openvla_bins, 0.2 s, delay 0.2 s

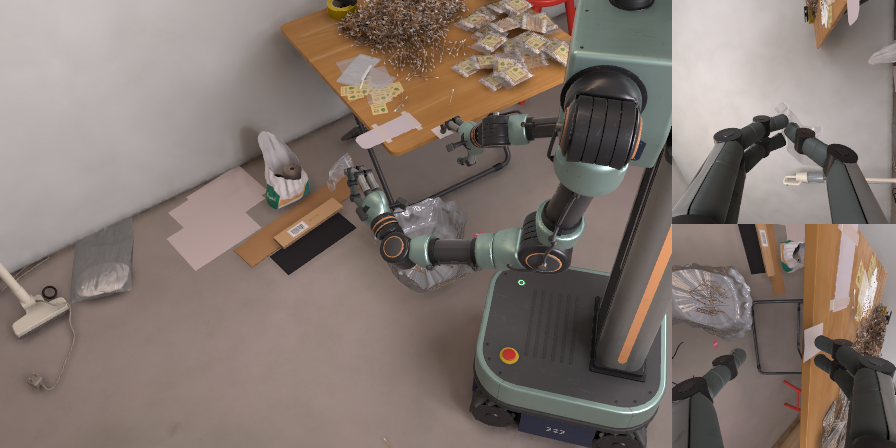R 320 -220 1903, -28 1 96, -41 -90 -11, 76, tips 0 -51 146, 12 41 147, -12 42 147. L 37 -116 1618, -43 -74 51, -22 64 74, 0, tips 0 9 146, 12 -3 144, -12 -3 144. Camera 1853, -10 -66 -75

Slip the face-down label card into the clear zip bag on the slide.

127 126 128 142 123 131 90 128 133 128 128 122 128 128 122 128 128 128 128 128 128 128 0 128 128 128 128 128 128 128 128 128
